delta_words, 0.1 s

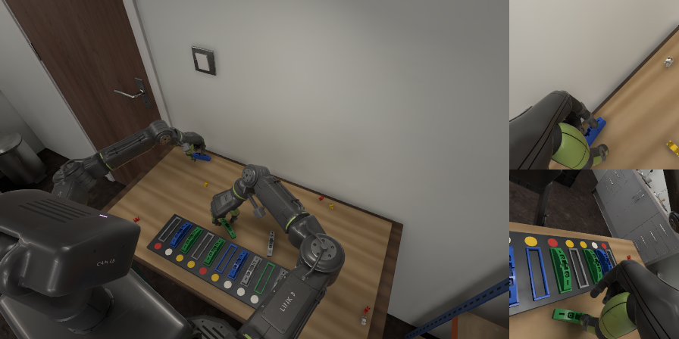R -105 789 480, -3 100 7, -96 -1 -28, 16, tips 15 25 124, 15 68 126, 7 44 74, -10 40 66, -21 39 59. L -239 788 787, 2 100 3, -64 4 -77, 15, tips 15 -26 124, 15 -68 126, 7 -43 74, -10 -40 66, -21 -39 60. Base. Camera 883, -1 74 67, 100 1 0

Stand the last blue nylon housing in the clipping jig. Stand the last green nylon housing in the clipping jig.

R right 2 away 8 tipnear 2 ccw 6 close 1t500500500i500500500m500500500r500500500l500500500 L left 2 away 30 ccw 9 open 1t500500500i500500500m500500500r500500500l500500499 B500500500
